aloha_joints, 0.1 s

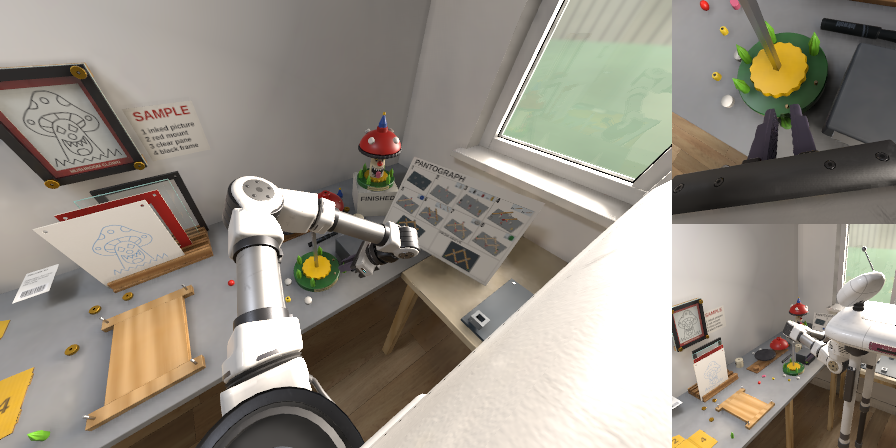R joints 8 103 114 112 104 103 -153, 594 -291 844, 54 43 -73, 58 -81 -5, 16. Torso joints 620. Base. Head -32 43. Camera 241 -43 1417, 63 -38 -68, -52 -85 0
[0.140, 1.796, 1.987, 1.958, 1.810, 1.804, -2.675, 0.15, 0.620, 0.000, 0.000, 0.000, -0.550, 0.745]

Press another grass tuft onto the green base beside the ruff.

[0.179, 1.792, 2.028, 1.920, 1.798, 1.806, -2.758, 0.00, 0.619, 0.000, 0.000, 0.000, -0.549, 0.745]
